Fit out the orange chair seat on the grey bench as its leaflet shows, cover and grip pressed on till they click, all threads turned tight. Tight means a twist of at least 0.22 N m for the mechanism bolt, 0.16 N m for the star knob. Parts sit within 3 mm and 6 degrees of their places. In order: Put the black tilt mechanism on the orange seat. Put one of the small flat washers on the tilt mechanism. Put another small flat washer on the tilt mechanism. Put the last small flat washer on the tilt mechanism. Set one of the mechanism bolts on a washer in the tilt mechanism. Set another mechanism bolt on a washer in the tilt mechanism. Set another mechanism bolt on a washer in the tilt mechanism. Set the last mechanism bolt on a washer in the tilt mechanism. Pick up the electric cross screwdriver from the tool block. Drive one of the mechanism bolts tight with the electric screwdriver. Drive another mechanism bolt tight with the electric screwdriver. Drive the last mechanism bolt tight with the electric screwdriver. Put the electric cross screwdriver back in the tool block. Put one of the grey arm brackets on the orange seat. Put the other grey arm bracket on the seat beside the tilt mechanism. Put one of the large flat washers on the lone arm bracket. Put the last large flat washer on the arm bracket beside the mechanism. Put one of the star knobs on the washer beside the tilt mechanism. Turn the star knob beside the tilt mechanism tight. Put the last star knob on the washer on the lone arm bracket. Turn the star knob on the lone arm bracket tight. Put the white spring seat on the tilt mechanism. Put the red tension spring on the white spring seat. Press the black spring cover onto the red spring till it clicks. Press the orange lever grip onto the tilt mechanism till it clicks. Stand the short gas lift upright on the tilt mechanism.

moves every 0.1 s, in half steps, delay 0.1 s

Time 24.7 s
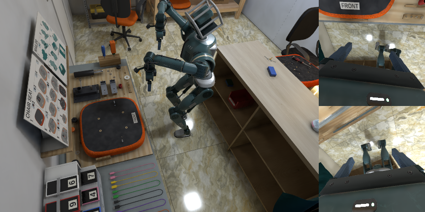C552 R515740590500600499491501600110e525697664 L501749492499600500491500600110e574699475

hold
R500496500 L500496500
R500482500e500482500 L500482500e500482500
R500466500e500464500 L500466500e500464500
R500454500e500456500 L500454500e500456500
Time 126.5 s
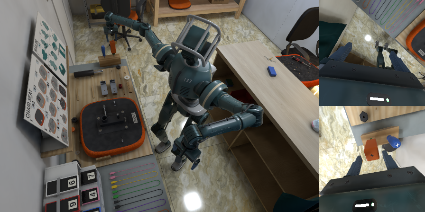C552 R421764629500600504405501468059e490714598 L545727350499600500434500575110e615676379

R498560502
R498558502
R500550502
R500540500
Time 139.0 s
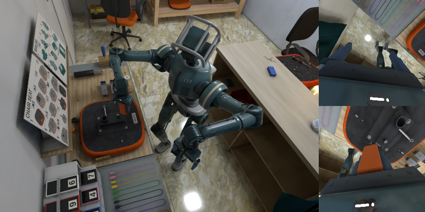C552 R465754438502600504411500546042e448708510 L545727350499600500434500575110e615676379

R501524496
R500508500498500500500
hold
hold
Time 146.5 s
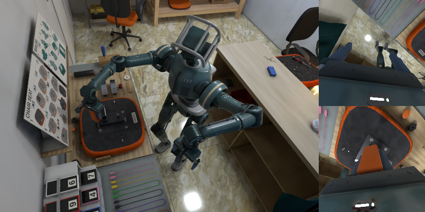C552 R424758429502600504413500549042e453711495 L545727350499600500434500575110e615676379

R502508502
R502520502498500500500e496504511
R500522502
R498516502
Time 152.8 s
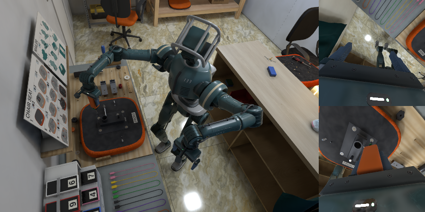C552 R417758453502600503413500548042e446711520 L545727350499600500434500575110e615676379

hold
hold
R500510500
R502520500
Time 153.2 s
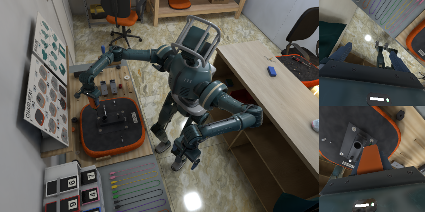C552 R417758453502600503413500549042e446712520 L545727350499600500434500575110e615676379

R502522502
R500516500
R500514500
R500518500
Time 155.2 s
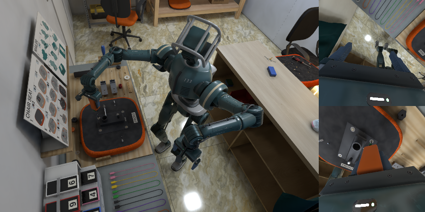C552 R417763454501600503413500548042e445714520 L546727351499600499434500575110e615676379

hold
hold
R498518500
hold
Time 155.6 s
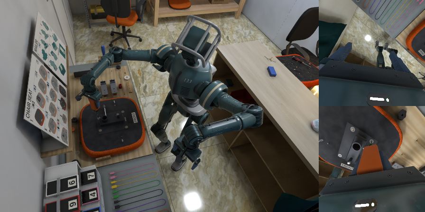C552 R417763454501600503413500548042e445714520 L546727351499600500434500575110e615676379

R500518500
R500518500
hold
R500518500
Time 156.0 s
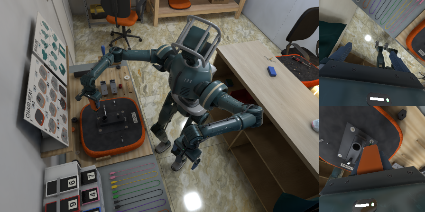C552 R417763454501600503413500548042e445714520 L546727351499600499434500575110e615676379

hold
hold
R498516500
hold
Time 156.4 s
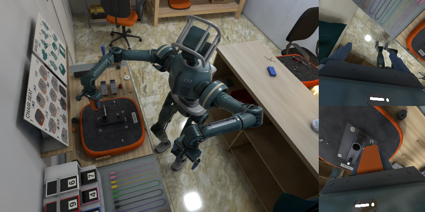C552 R417764453501600503412500548042e445714520 L546727351499600500434500575110e615676379

hold
hold
hold
hold
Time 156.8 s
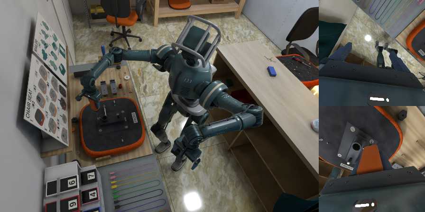C552 R417764453502600503412500547042e445714520 L546727351499600500434500575110e615676379

hold
hold
R500514500
hold
hold
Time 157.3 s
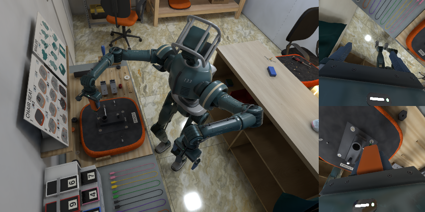C552 R417764453501600503412500547042e445714520 L546727351499600500434500575110e615676379

hold
R500506500
R500496500
R500488500
R500476500
R500464500
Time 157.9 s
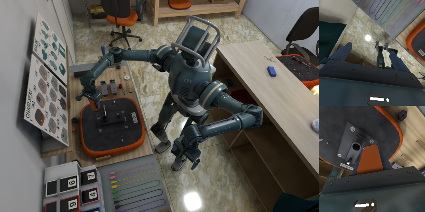C552 R417764453502600503412500547042e445714520 L545727350500600500434500575110e615677380

R500448500e503470495
R502432502
R501428513499500504500
R504470550502494500500
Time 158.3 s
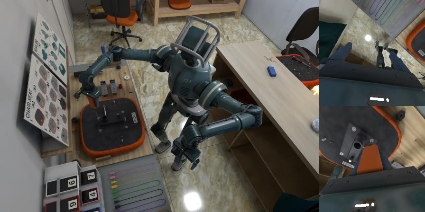C552 R416756453502600502413501549042e446710520 L545726350499600500434500575110e615676379

R499492590502488500500
R500500615500484500500
R504504622500484498500
R504508624500484498500
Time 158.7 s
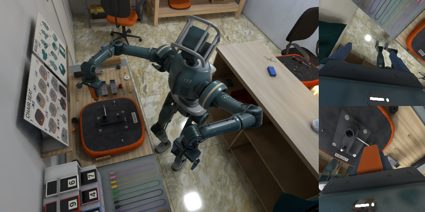C552 R417752470501600503409500541042e446710536 L545727350499600500434500575110e615676379

R502510621500484500500
R502510621500484500500
R504508626502484498500
R502508621502482498500
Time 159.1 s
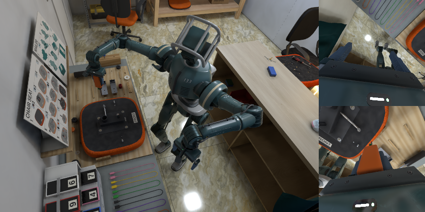C552 R417754497501600502405500530042e452714560 L545727350499600500434500575110e615676379

R502508621500482498500
R502508621500484500500
R502508623500484500500
R502508623502484500500
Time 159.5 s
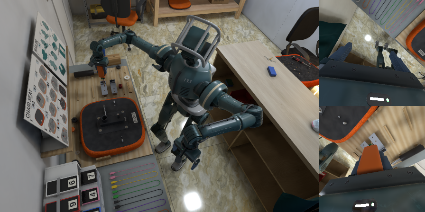C552 R418756524501600503402501518042e464717578 L545727350499600500434500575110e615676379

R502508621502484500500
R502508621500484500500e560518546 Le500500500
R502506621500484500500e555520539
R502506621500484500500e551518531
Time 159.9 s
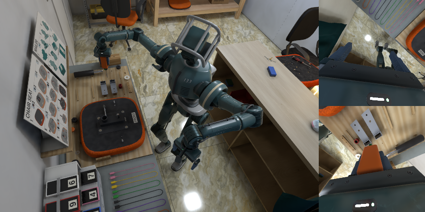C552 R418758551501600503400501506042e477720591 L545727350499600500434500575110e615676379

R502508621502482500500
R502508621502482500500
R500506621502484500500
R500506621500484500500
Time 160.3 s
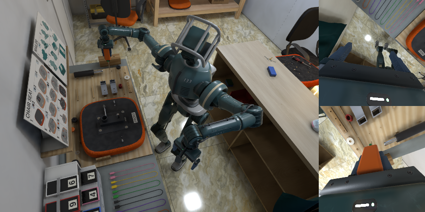C552 R419760578501600503400501493042e488723597 L545727350499600500434500575110e615676379

R502508623500484500500
R502508621502484500500
R501506619502484500500
R500506613502484500500
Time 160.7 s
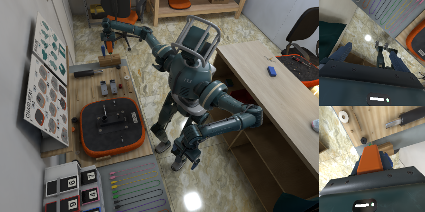C552 R420762605501600503402501481042e492723599 L545727351499600500434500575110e615676379

R499506600502484500500
R500502578502488500500
R499500553502492502500
R497500524
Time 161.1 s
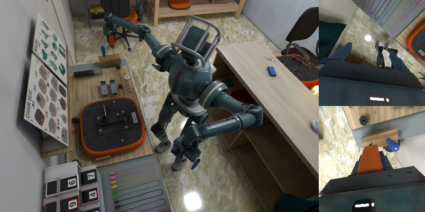C552 R421763627501600503404502471042e489721598 L545727351499600500434500575110e615676379

R497498505
hold
hold
R500498498
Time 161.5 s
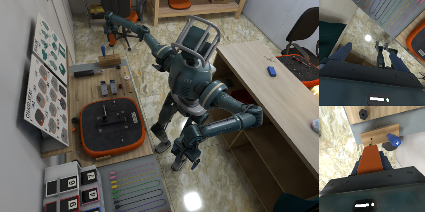C552 R420763630500600504405501469042e488720597 L545727350499600500434500575110e615676379

hold
R501504496
R501518488
R501526488e505516503
R501526494
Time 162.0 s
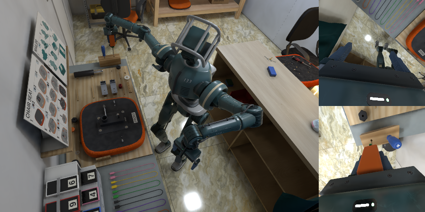C552 R420766629500600504405501469042e489721598 L545727350499600500434500575110e615676379

R500532498
R500542500
R500550500
R500554500
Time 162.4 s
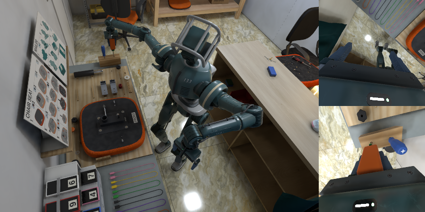C552 R420775628500600504405501469042e489724598 L545727350499600500434500575110e615676379

R500544500
R500528500
R500512500
R500502498
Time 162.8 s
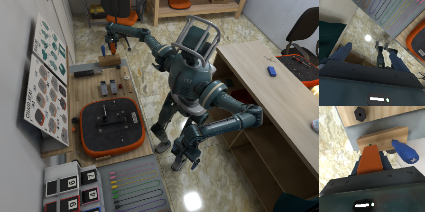C552 R420784629500600504405501469042e490726598 L545727351499600500434500575110e615676379

hold
R500500500
hold
R500502500498500500516
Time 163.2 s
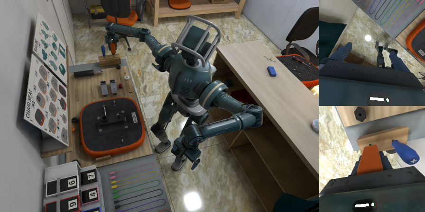C552 R420784628500600504405501469042e490726598 L545727350499600500434500575110e615676379

hold
hold
hold
R500500500
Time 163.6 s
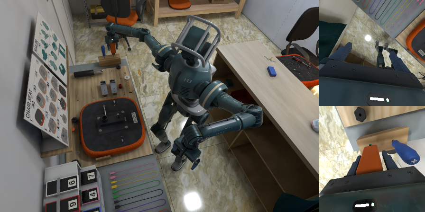C552 R420784628500600503405501469058e489726598 L545727350499600500434500575110e615676379

hold
R500488500
R500464500
R502440500
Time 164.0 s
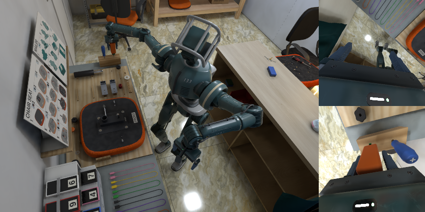C552 R420782628500600503405501469058e489725598 L545727350499600500434500575110e615676379

R500422500
R500422500
R500438500
R499452494500506500494
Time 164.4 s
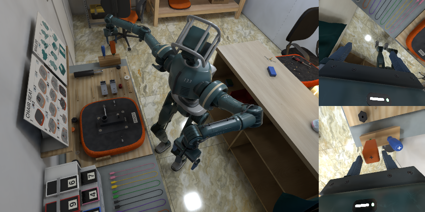C552 R420766628500600503405501469058e489722598 L545727350499600500434500575110e615676379

R498456483500516500500
R497470467500532500500
R495498450500550500500
R495520440500562500500e511516504
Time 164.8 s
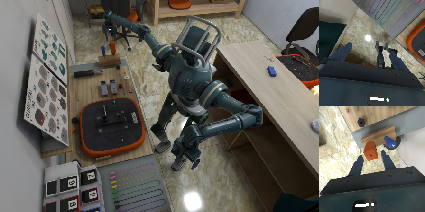C552 R420759623500600503401501487052e489720598 L545727350499600500434500575110e615676379

R494528435500566500500e507518504
R494530435500564502500e505514503
R496530436500564502500e508514502
R496530436498564502500
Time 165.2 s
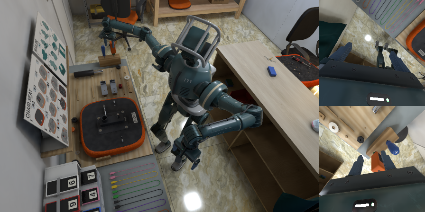C552 R418765609501600504406499534052e491724599 L545726350499600500434500575110e615677380

R494532435498566500500
R494532433498566500500
R492530433498564502500
R494532433500566502500
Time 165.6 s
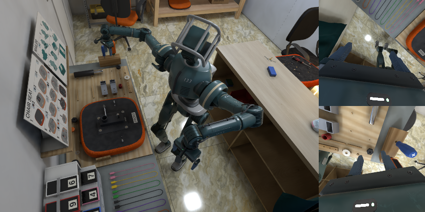C552 R417772594501600503433498574052e491725598 L545727350499600500434500575110e615676379

R496530436500566500500
R494530435498566500500e485502493
R494530435498566502500e480508489
R495530438500566502500
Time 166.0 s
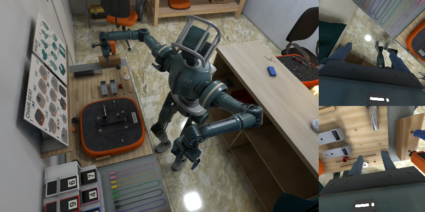C552 R416779580502600503477498597052e488725597 L545727350499600500434500575110e615676379

R493528437500564502500
R495530438498564500500
R493530437498566500500
R495530440500566502500
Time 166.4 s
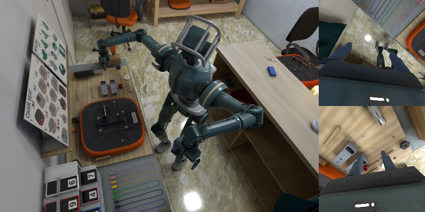C552 R414786566502600502525498597052e483724594 L545727350499600500434500575110e615676379

R495530438500566502500
R493528437500564502500
R494530435500564500500
R494530435498564500500
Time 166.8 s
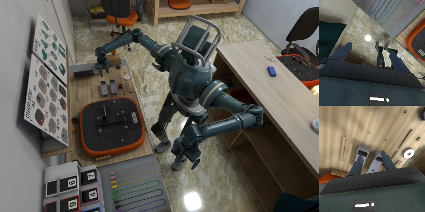C552 R413792553501600502567498574052e476722590 L545727350499600500434500575110e615676379

R494530435498564502500
R494528443500558502500
R496522454500548500500
R496514471500532500500
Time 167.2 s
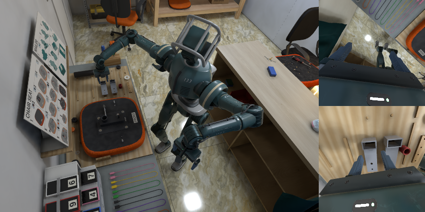C552 R411799539501600502593499537052e468720583 L545727350499600500434500575110e615676379

R499506485
hold
hold
hold
hold
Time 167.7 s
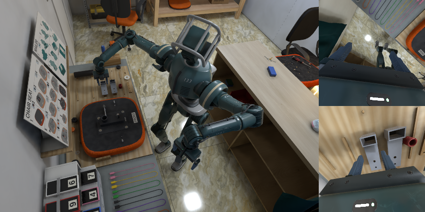C552 R411800536501600501596499528052e465720580 L545727350499600500434500575110e615676379

R500514500
R500528500
R502532500
R500528500
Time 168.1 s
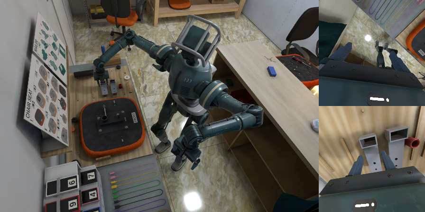C552 R411804536501600501596499528052e465720580 L545727350499600500434500575110e615676379

R500524500
R500518500
R500510502
hold
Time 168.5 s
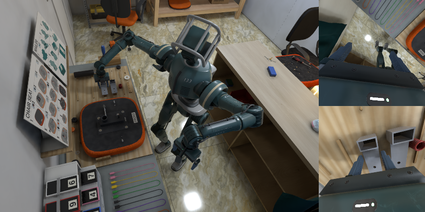C552 R411809537501600502596499528052e463721578 L545727350499600500434500575110e615676379

R500500500
R500500498500500502460
R500500500500500502460
R500500500500500500460
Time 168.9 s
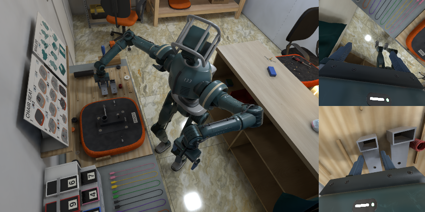C552 R411809536500600501596500528046e463721578 L545727350499600500434500575110e615676379

R500500500500500500460
R500500500500500500490
R500500500500500500490
R500500500500500500490
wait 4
R500494500
R500484500
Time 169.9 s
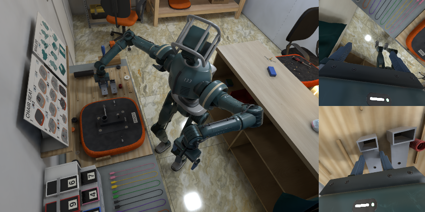C552 R411809537500600501596500528044e463721578 L545727350499600500434500575110e615676379

R500466500
R500452500
R500432500
R499416496
